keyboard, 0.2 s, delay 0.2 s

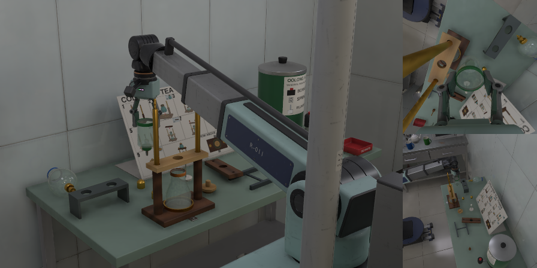R -164 511 1550, -1 100 0, -94 -1 34, 55. Base. Camera 791, 0 33 94, 100 0 0

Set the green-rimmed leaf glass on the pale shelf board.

> d24 r3 s6 x10
